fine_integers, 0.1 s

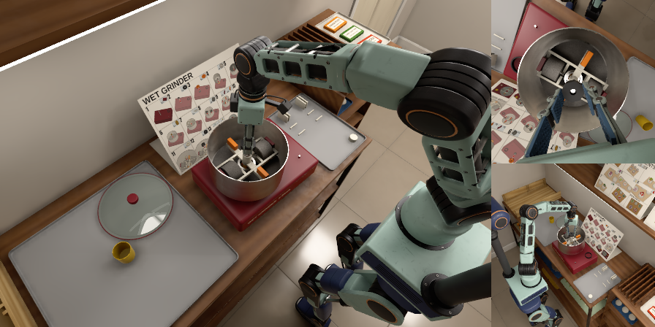R 503 173 255, 0 0 -100, -68 73 0, 42. Base. Camera 158 552 926, 37 -40 -84, -69 -72 4
50257,17329,25509,11540,-29192,-25,4163,0,0,0

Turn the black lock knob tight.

50191,17257,25522,11514,-29124,47,5582,-2,17,0
